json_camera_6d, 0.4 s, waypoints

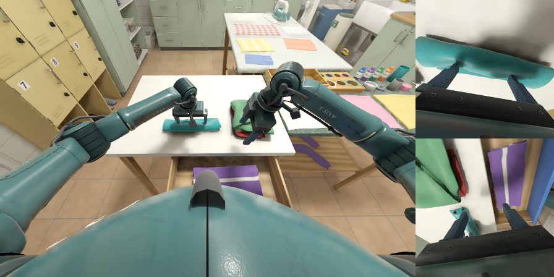R 127 -27 515, -25 52 82, 1 85 -53, 78. L -71 -81 680, 0 35 94, -100 2 0, 110. Base. Head 0 52. Camera 1335, 0 -62 -78
{"right": {"position": [0.127, -0.027, 0.515], "rotation": [0.967, 0.123, 0.223, 0.015, 0.847, -0.531], "gripper": 0.078}, "left": {"position": [-0.071, -0.081, 0.680], "rotation": [0.015, 0.937, -0.350, -1.000, 0.015, -0.002], "gripper": 0.110}, "base": [0.000, 0.000, 0.000], "head": [-0.001, 0.901]}

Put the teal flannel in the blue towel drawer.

{"right": {"position": [0.118, -0.034, 0.521], "rotation": [0.967, 0.123, 0.223, 0.015, 0.847, -0.531], "gripper": 0.078}, "left": {"position": [-0.076, -0.101, 0.651], "rotation": [0.146, 0.906, -0.396, -0.989, 0.141, -0.041], "gripper": 0.110}, "base": [0.000, 0.000, 0.000], "head": [-0.001, 0.901]}
